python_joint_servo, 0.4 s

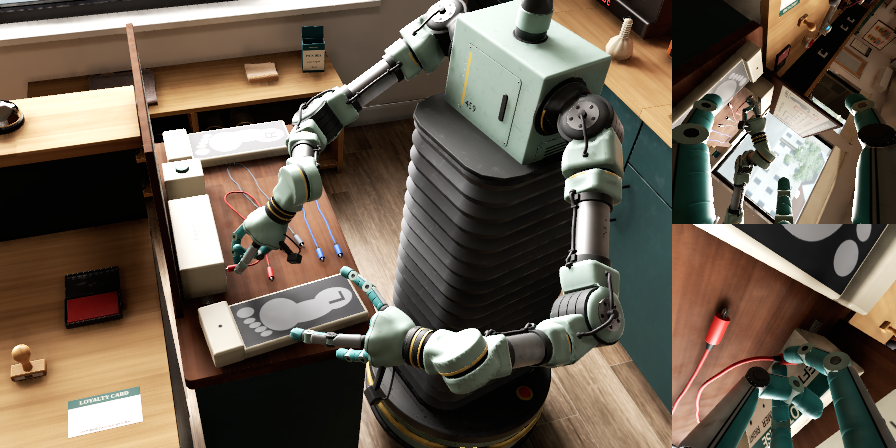R joints 58 11 -61 83 59 -114 105, 647 -65 45, 54 -14 -83, 81 -19 56, 17, tips 0 28 100, 12 2 142, -10 0 142. L joints 49 48 -26 73 -86 80 -20, 630 285 231, 44 -85 -28, 86 30 42, 142, tips 0 82 147, 71 -41 147, -71 -41 147. Torso joints 410. Base. Camera 1004 905 1122, -38 -62 -68, -87 50 3
right.servo_j([1.004, 0.186, -1.073, 1.450, 1.034, -1.984, 1.841])
right.gripper.move(0.017)
right.move_thumb(0.000, 0.028, 0.100)
right.move_index(0.012, 0.002, 0.142)
right.move_middle(-0.010, 0.000, 0.142)
left.servo_j([0.863, 0.833, -0.454, 1.272, -1.508, 1.398, -0.353])
left.gripper.move(0.142)
left.move_thumb(0.000, 0.082, 0.147)
left.move_index(0.071, -0.041, 0.147)
left.move_middle(-0.071, -0.041, 0.147)
torso.move(0.410)
base.move(0.000, 0.000, 0.000)

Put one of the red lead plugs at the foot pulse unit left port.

right.servo_j([1.015, 0.184, -1.073, 1.414, 1.015, -1.940, 1.807])
right.gripper.move(0.003)
right.move_index(-0.003, 0.000, 0.135)
right.move_middle(0.005, 0.000, 0.134)
left.servo_j([0.866, 0.831, -0.457, 1.266, -1.509, 1.400, -0.355])
